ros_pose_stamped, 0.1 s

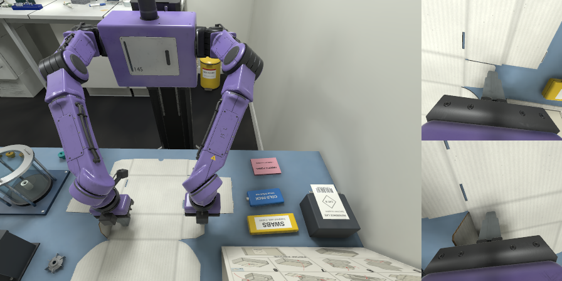R 631 -43 15, 1 8 -100, 1 100 8, 0. L 632 199 30, 0 -1 -100, 1 100 -1, 0. Base. Camera 883 211 655, -68 2 -73, 1 100 2
right_pose: {position: {x: 0.6308, y: -0.0426, z: 0.0151}, orientation: {x: 0.004, y: 0.999, z: 0.041, w: 0.004}}
right_gripper: {position: 0.0000}
left_pose: {position: {x: 0.6319, y: 0.1992, z: 0.0301}, orientation: {x: 0.003, y: 1.000, z: -0.004, w: 0.001}}
left_gripper: {position: 0.0000}
base: {forward: 0.0000, left: 0.0000, turn_left: 0.000}

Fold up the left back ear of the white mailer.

right_pose: {position: {x: 0.6306, y: -0.0415, z: 0.0105}, orientation: {x: 0.004, y: 0.999, z: 0.043, w: 0.002}}
left_pose: {position: {x: 0.6337, y: 0.2195, z: 0.0169}, orientation: {x: 0.003, y: 1.000, z: -0.003, w: 0.000}}
